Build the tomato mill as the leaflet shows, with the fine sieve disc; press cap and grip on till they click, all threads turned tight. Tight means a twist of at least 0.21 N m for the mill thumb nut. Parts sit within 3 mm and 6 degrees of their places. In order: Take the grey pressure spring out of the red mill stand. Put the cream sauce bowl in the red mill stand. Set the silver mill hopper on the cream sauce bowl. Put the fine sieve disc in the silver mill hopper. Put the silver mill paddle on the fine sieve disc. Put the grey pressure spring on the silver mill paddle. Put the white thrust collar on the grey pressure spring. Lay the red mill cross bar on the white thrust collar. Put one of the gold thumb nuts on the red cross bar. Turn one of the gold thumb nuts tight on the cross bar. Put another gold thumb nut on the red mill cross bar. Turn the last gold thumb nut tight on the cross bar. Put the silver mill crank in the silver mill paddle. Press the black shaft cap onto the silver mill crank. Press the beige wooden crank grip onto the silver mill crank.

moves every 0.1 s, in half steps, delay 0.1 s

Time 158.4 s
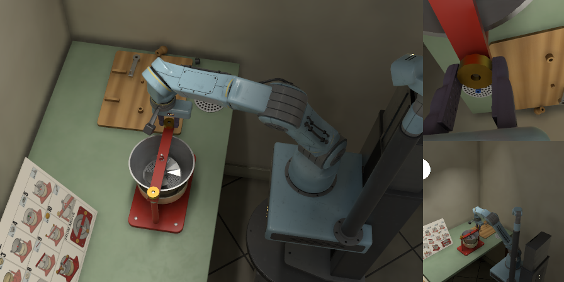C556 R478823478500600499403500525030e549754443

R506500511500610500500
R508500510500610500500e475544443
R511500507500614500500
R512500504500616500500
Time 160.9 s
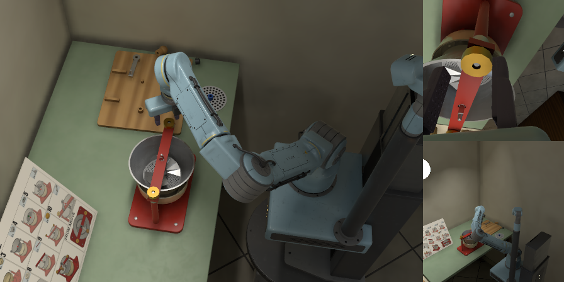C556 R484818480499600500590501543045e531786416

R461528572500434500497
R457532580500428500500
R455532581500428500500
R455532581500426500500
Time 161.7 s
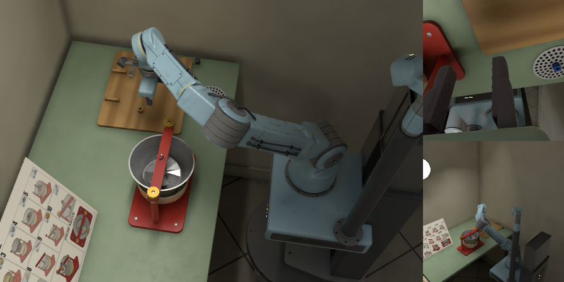C556 R466831513499600500507500600039e517778449

R456532582500428500500
R455532581500426500500e471528594
R455532581500426500497e473534593
R455532581501426502500e477538598
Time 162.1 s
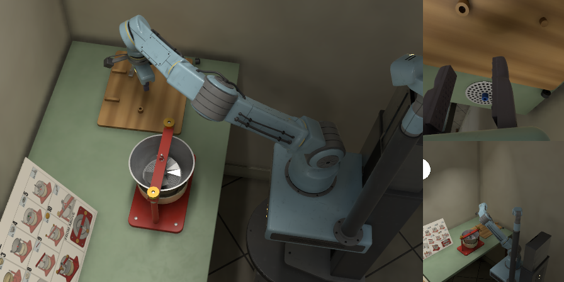C556 R455839531500600500452500588039e510782471

R456534582501426502500
R458532577500430500500
R461528572500434500500
R467526561500444500500
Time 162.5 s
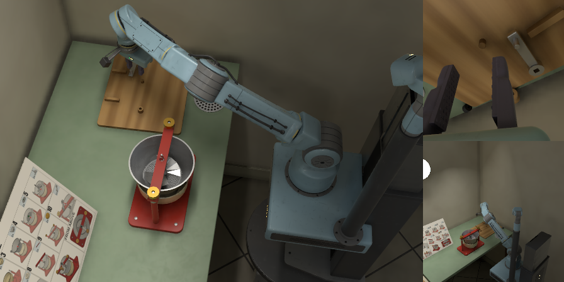C556 R446845548500600500413500550036e506792493

R474524544501458502500
R483530528501474502500
R492530514500488500500
R497516503
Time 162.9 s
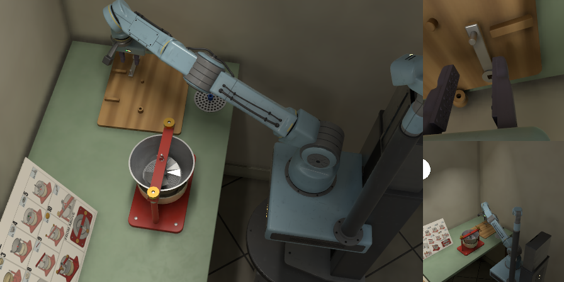C556 R440852559499600500402499519036e505804509

hold
hold
hold
R509512512500500500497
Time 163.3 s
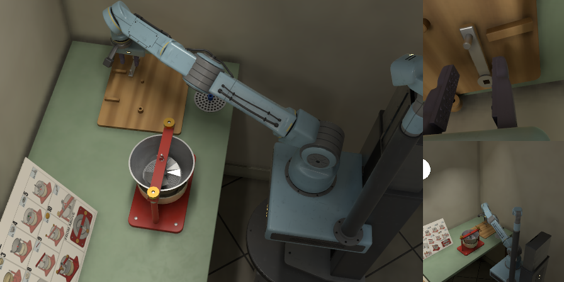C556 R440854559499600500401499517036e505805510

R517524523500500500492
R522532530
R521534527
R515534518
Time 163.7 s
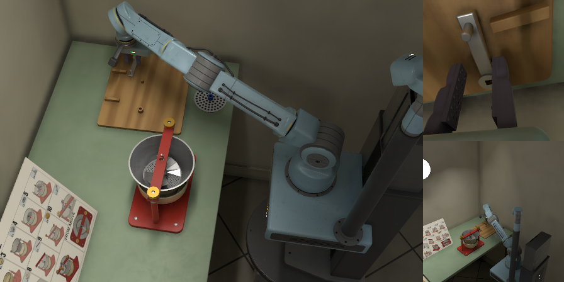C556 R443859564499600500402499517028e505805511

R507530508500500500491
R504516500
hold
hold
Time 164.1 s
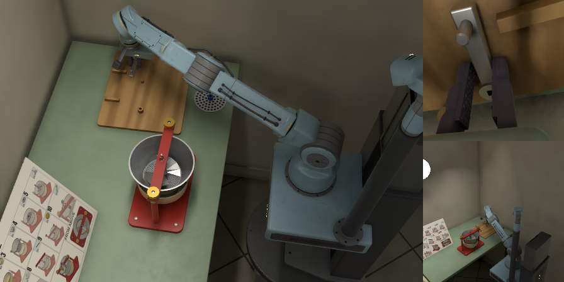C556 R445864566499600500402499517019e505806511

R500500500
R500500500500500500481
hold
hold
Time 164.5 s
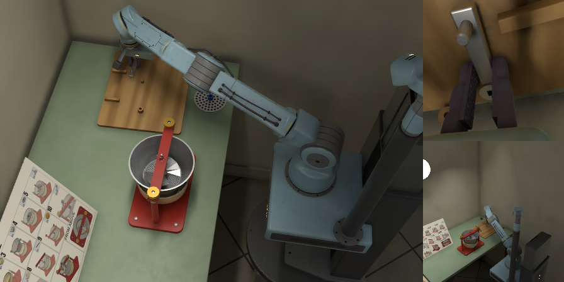C556 R445864566499600500402499517016e505806511

hold
hold
hold
R500492500
R500480500
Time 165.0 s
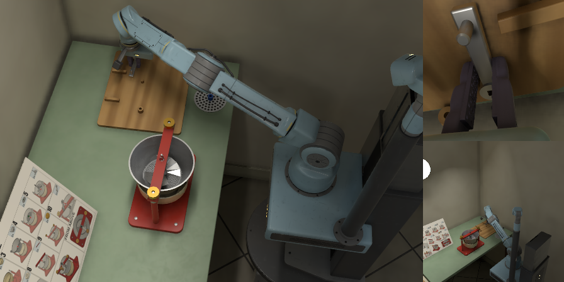C556 R445864566499600500402499517015e505806511

R500470500
R502470499
R502480499
R500490500
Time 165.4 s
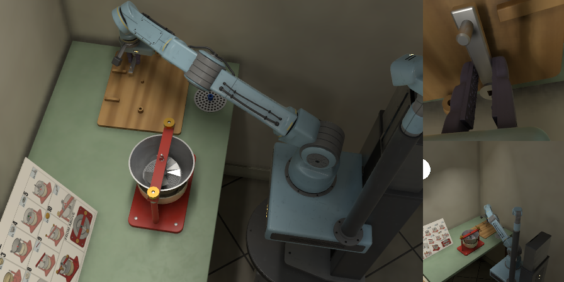C556 R445859566499600500402499517015e506804511

hold
hold
R503482486
R508460469
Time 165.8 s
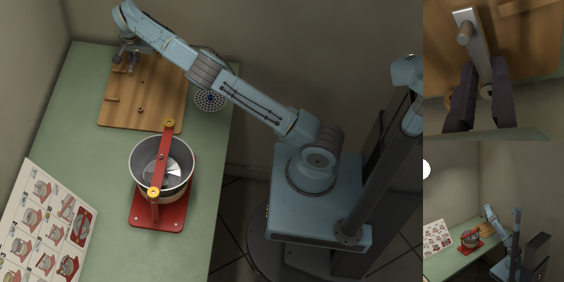C556 R445858566499600500401499517015e506804511

R510438453
R513426444
R515418437e516440439
R514416435499498498500
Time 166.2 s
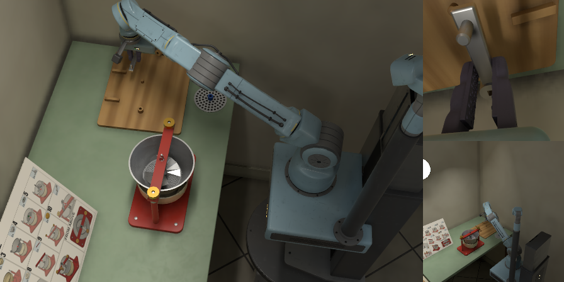C556 R447846557499600500402499517015e508792502

R514418435
R516418434
R517420430
R515426426500498500500
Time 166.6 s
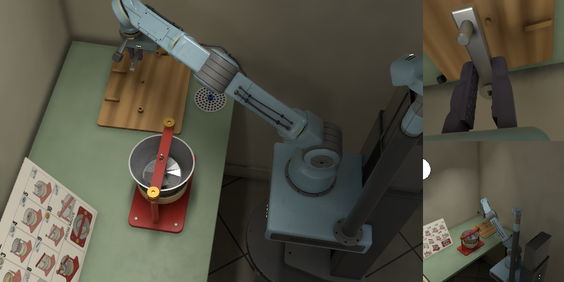C556 R451827542499600500401499516015e513779490

R519440418
R522456409
R521474402
R523488400
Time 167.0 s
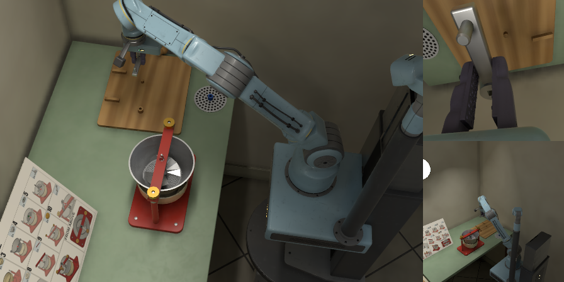C556 R455814524499600500401499516015e522768477

R524496397
R524498397500498500500e543472431
R522500398
R523500395
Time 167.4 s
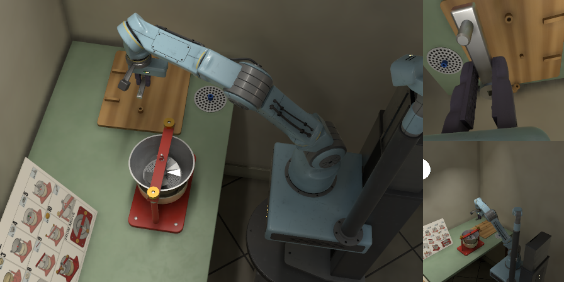C556 R461813502499600500401499515015e532761461

R524500397
R523500395499498498500
R524498397
R523500400
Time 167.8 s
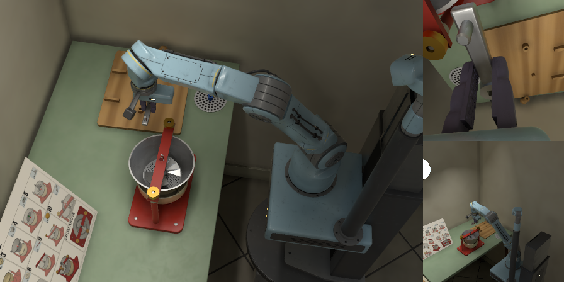C556 R466813479499600500401499514015e542756450

R524500397
R523500395500498500500e537496456
R523498400
R521502407
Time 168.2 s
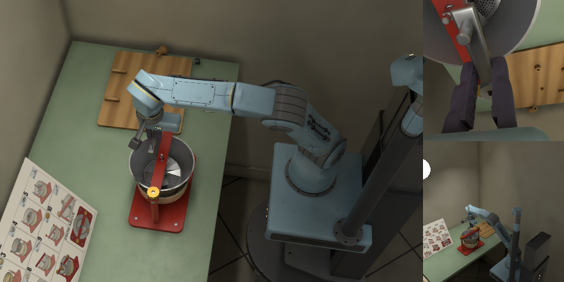C556 R471813457500600500401500514015e551754441

R515512437
R508522465
R501518487
hold
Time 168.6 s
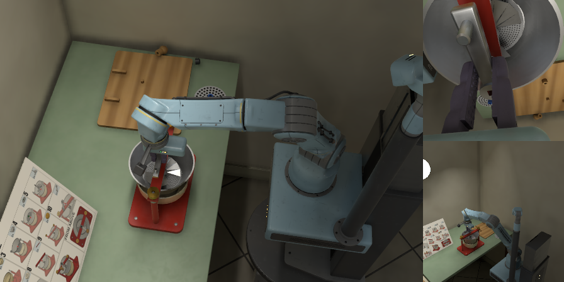C556 R475815442500600500401500513015e556754435

hold
hold
R501510502
R501520502
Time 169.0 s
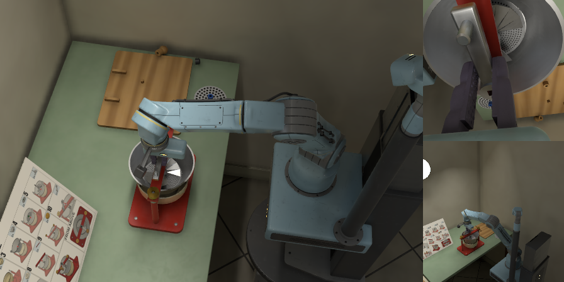C556 R475816441500600500401500513015e555755435

R500518500
R500512500
R500512500
R500516500
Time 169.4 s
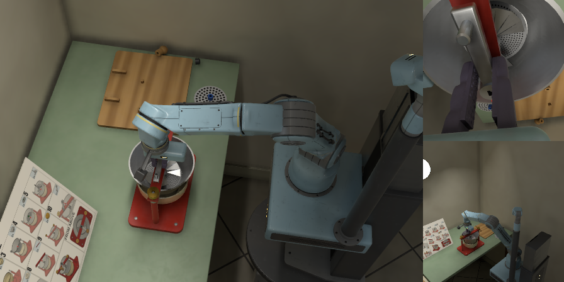C556 R475820442500600500401500513015e555755434

R500514500
R500510500
R500506500
hold
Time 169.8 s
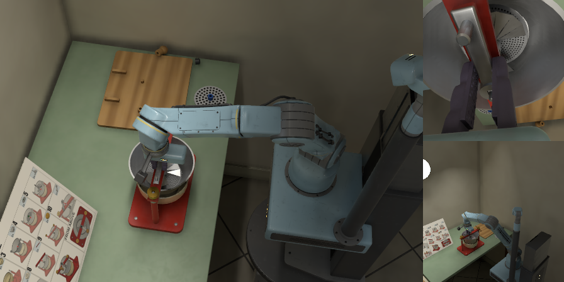C556 R475823442500600500401500513015e554756433

hold
R500502500502500499512
hold
R500500500500500500500
hold
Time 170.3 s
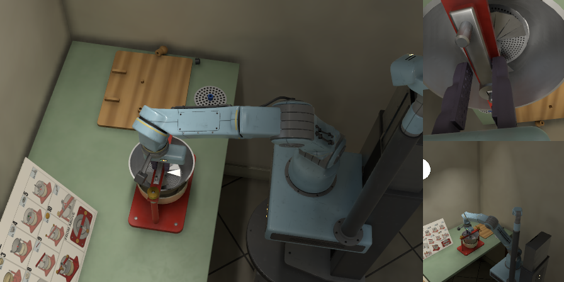C556 R475823442500600500401500513027e554756433

R499488503
R497466503
R498452524502506499500
R506450555504516500503
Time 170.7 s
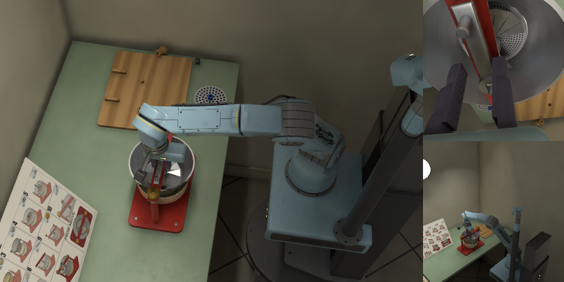C556 R474820442500600500401500513027e555755434

R512464585505524502500
R517482603507526502500e505488524
R518496611506528500500e497494520
R518502611506528500500
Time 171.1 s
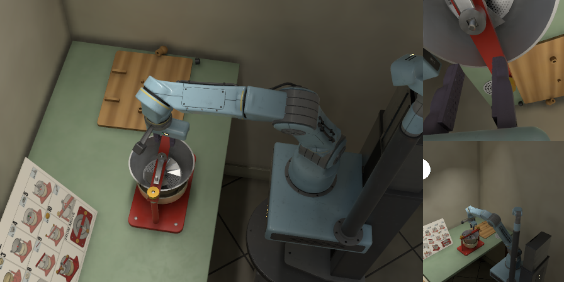C556 R477812459499600504404498529030e556752440

R518500611509528501503
R518498613509530501500
R518500611508528499500
R518500613508528499500
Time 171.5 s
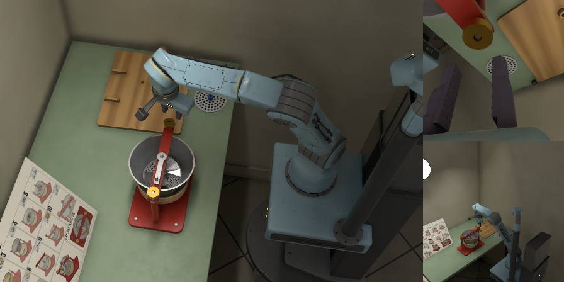C556 R480812483501600509413496549033e554751445

R518500611509528501503
R519500610507528502500
R517500609507528502500
R518498611509528501500
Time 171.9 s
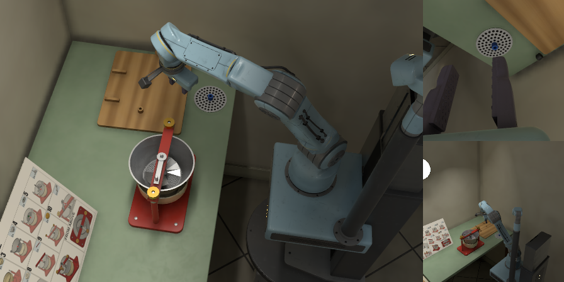C556 R484812508503599514425493566036e547753451

R517504609508528499503
R519514608508528499500
R517530603506528500500
R516548596506528500500e438540540
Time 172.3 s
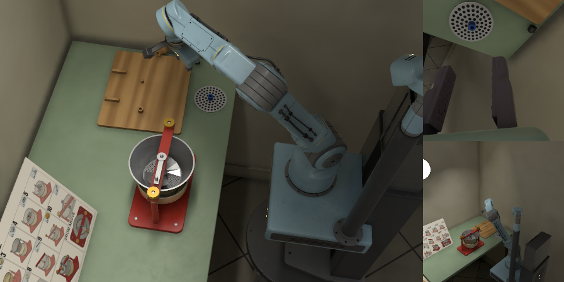C556 R488813532507598519441489580039e537757460

R515566586508524497500
R515578575508524497500
R512582568506522498500
R512588568506522498500
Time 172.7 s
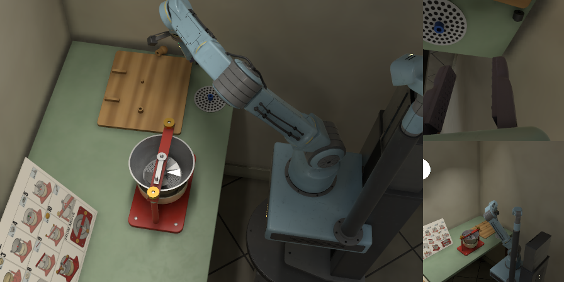C556 R491827552512597522458485589039e523767469

R512586568506522498500
R512582566506522498500
R510572556504518499500
R507554542504514499500
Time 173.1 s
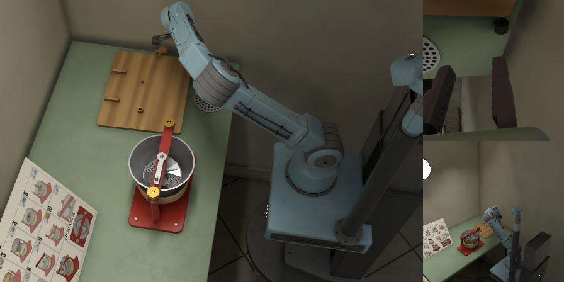C556 R494846567518596523474482595039e511780480

R505530526502508499500
R502514510
hold
hold
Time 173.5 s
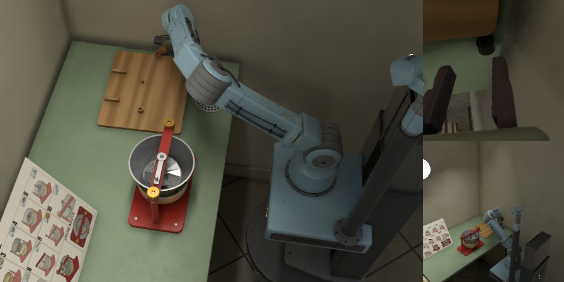C556 R495854574521595523480481596039e508787486

hold
hold
R508516505502508499495
R519534512502516499492
R520542514502516499500
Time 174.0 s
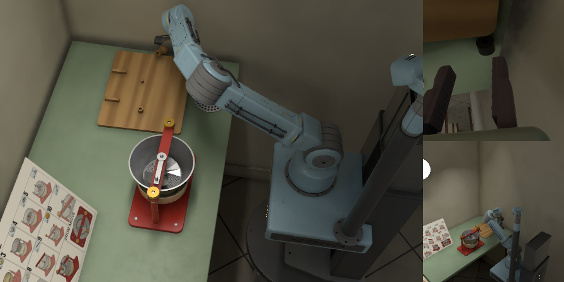C556 R495855574521595523482481597039e507787486

R517536511502510499497
R511530507
R508524505500502500497
R504514500
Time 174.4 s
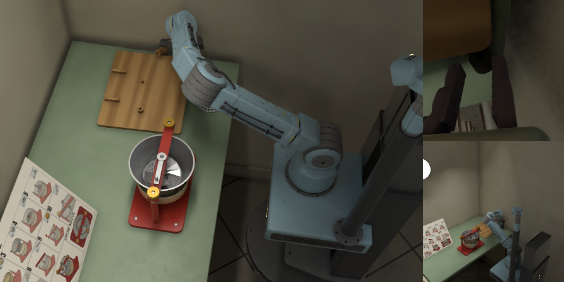C556 R499864576524595522490480597029e505793489

hold
R499500498
R500500500500498500474
hold
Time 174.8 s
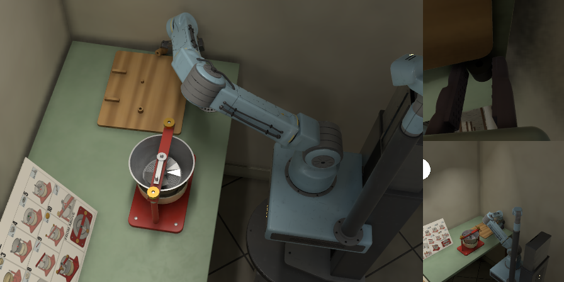C556 R500865576524595522491480598026e504793489

hold
hold
R499496498
R495482493
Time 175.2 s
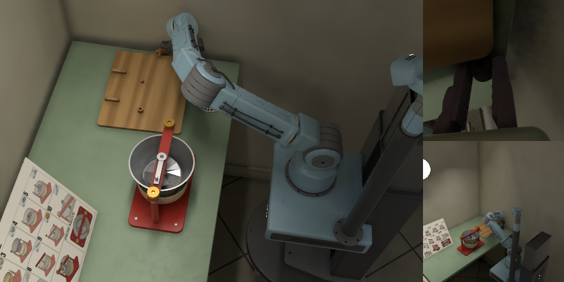C556 R500865576523595522490480597021e504793489

R491466488
R491460486
R491466488
R493480492
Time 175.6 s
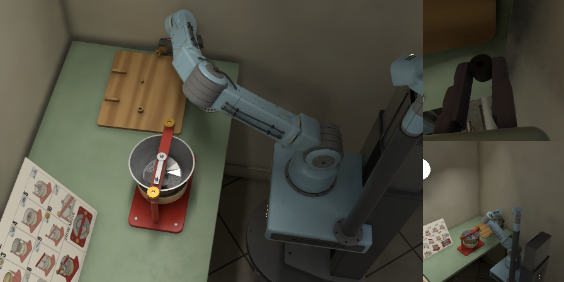C556 R498859574523595522490480597021e506790487

hold
hold
hold
R489502481496504501500
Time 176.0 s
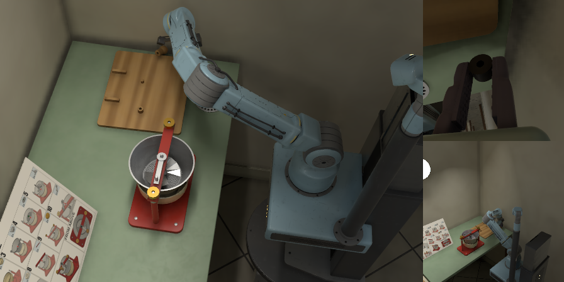C556 R497857573523595522490480597021e506789486

R477502460492508503500
R464502437489512504500
R454504421485514506500
R448506412483516506500
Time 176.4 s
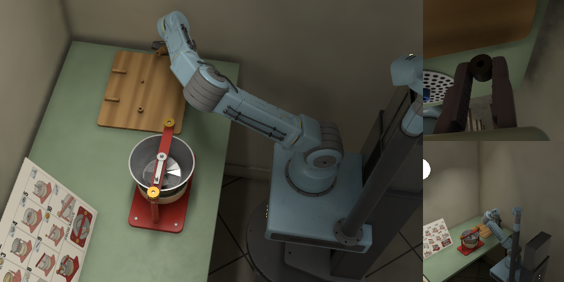C556 R491857563522597514497486599021e506788482

R448508412483516506500
R454510421485514506500
R463514435487512505500e494510472
R480522463e492516484
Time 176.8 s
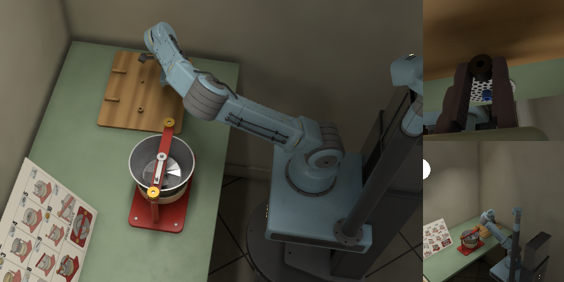C556 R481859544519598500509498600021e506788474

R493526488
R500516500
R501506502
hold
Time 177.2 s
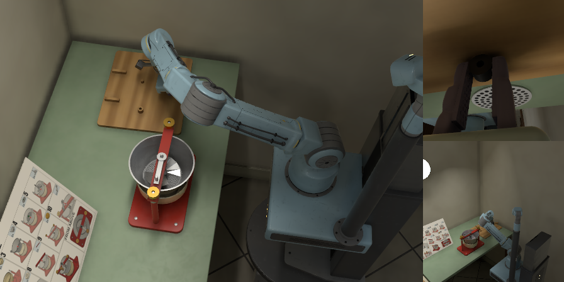C556 R479863541518598498510500599021e505791472

hold
R500502500500500500510
R500500500501500502500
R501498502503500514500
R501494504503500531500
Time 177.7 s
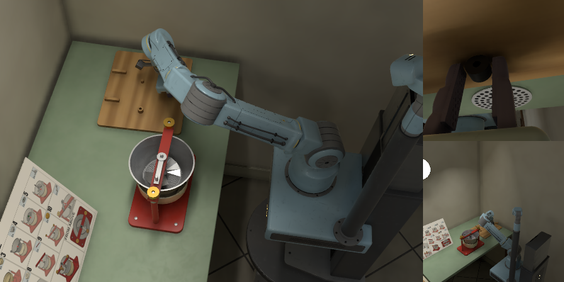C556 R479863541516599498510500599031e505791472

R501496502504500545500
R500498500506500555500
R499500498506500557500
R500500500506500557500
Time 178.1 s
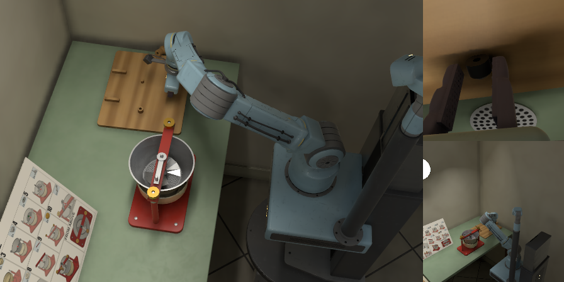C556 R479862542480598501510501599031e511781470

R498500501505500554500
R500500500504500552500
R500502500505500549500e527470545
R498500501504500535500
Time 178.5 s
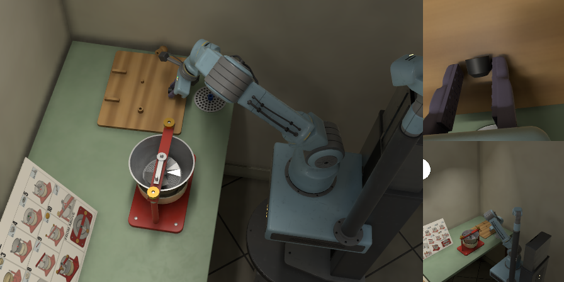C556 R479863542444582505510501599031e520770476

R499498503
hold
hold
R499500498500500500496
R498502494500500500469
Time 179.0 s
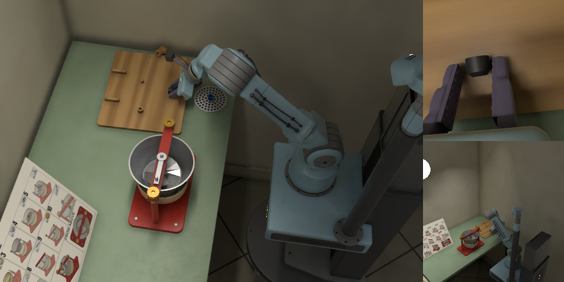C556 R479862542435576506510501599031e522768480

hold
hold
hold
R500498500
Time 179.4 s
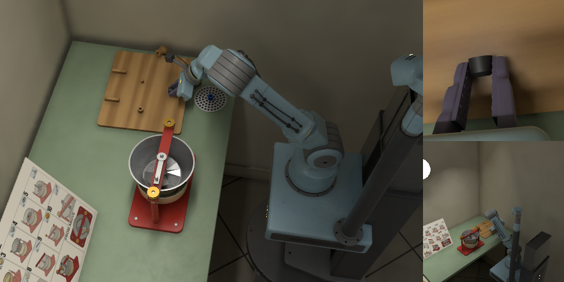C556 R479863541435576506510501600021e521768479

R500486500
R500474500
R500470500
R500474500
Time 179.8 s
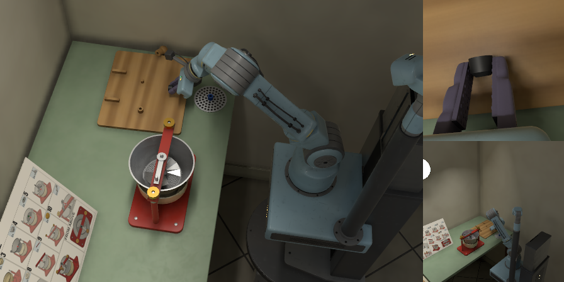C556 R479859541435576506510501599020e523766479

R499486498
R500496500
hold
hold
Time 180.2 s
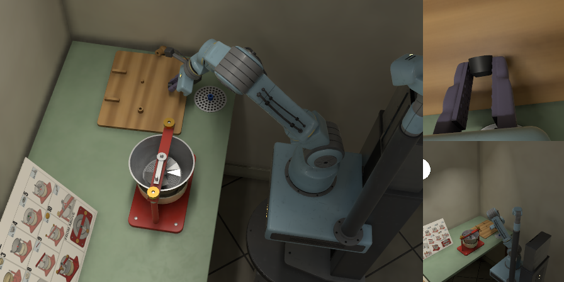C556 R479856541435576506510501600020e526764478

R499490492503494497500
R499478479505484492500
R500464466507474485500
R500450455509464479500
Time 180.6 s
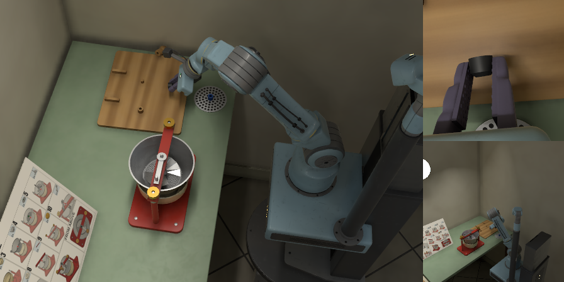C556 R479853538438579503502498600020e528762477

R501438446512456474500e546470462
R501430440515448471500e543472456
R502426435516446468500e542474459
R504424435516446468500e541478466
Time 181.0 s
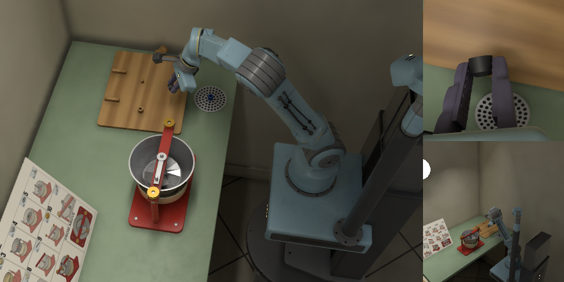C556 R479839526456589493466491594020e538755469

R503420433515442467500
R503416433517440464500
R503422433520440467500
R503428427522438468500
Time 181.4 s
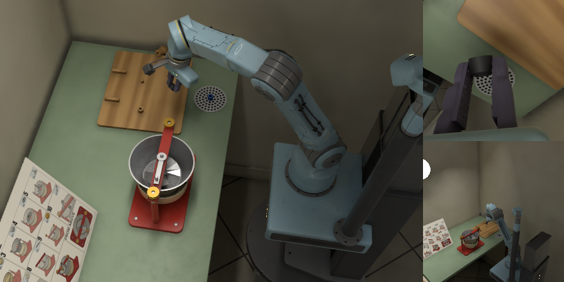C556 R481821511484598492427493568020e546751463

R501450421527438475500
R496474414534434483500
R494492410538434488500
R495498412538436492500
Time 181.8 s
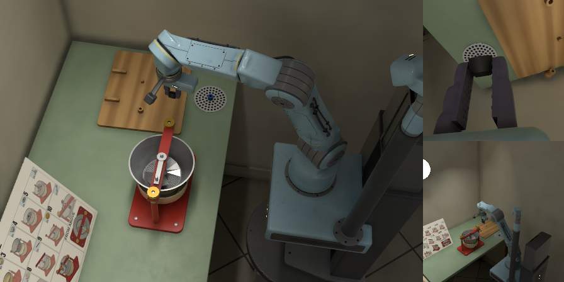C556 R481812494499599512403496525020e554748456

R492500409539434496500
R492496409539434501500
R488498411536436506500e550494462
R488498411535436515500e555494469
